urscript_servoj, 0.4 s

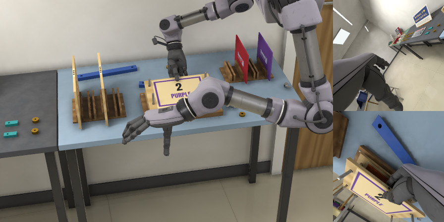R joints -6 31 73 76 -84 64, 289 -323 77, -9 98 -15, 3 -14 -99, 3, tips 15 37 125, 21 55 125, 5 55 125, -12 42 56, -28 40 51. L joints -20 18 130 0 -50 0, 433 342 310, 41 23 -89, -91 21 -36, 96, tips 15 12 123, 26 -105 124, 5 -106 125, -16 -106 122, -40 -102 103. Torso joints 658. Base. Camera 445 1501 1264, -5 -81 -59, -100 8 -3
servoj([-0.1096, 0.5330, 1.2740, 1.3260, -1.4743, 1.1240]) # right
rq_move(247) # right
set_thumb([0.015, 0.037, 0.125]) # right
set_index([0.021, 0.055, 0.125]) # right
set_middle([0.005, 0.055, 0.125]) # right
set_ring([-0.012, 0.042, 0.056]) # right
set_little([-0.028, 0.040, 0.051]) # right
servoj([-0.3519, 0.3145, 2.2695, 0.0000, -0.8676, -0.0007]) # left
rq_move(0) # left
set_thumb([0.015, 0.012, 0.123]) # left
set_index([0.026, -0.105, 0.124]) # left
set_middle([0.005, -0.106, 0.125]) # left
set_ring([-0.016, -0.106, 0.122]) # left
set_little([-0.040, -0.102, 0.103]) # left
set_torso([0.658])
set_base([0.000, 0.000, 0.0000])

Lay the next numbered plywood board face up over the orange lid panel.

servoj([-0.2298, 0.5020, 1.5507, 1.0274, -1.4046, 1.3576]) # right
rq_move(243) # right
set_thumb([0.015, 0.036, 0.125]) # right
set_index([0.021, 0.056, 0.125]) # right
set_middle([0.005, 0.054, 0.125]) # right
set_little([-0.028, 0.039, 0.052]) # right
set_base([0.000, 0.000, -0.0002])
